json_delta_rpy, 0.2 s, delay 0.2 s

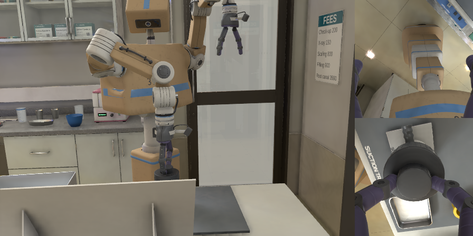R 432 -319 128, -1 0 -100, 54 -84 0, 36, tips 0 -26 146, 0 26 146. L 392 95 494, 2 0 -100, 0 -100 0, 126, tips 0 75 146, 0 -74 147. Base. Camera 1151 -974 496, -70 69 -20, 71 70 -3

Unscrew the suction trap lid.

{"right": {"position": {"x": 0.1, "y": 0.0, "z": 1.0}, "rotation": {"roll": 0.0, "pitch": 0.0, "yaw": 1.6}, "grip": 0.32, "thumb": {"thumb_x": 0.0, "thumb_y": -9.5, "thumb_z": 2.1}, "index": {"index_x": 0.0, "index_y": 12.5, "index_z": 2.2}}}
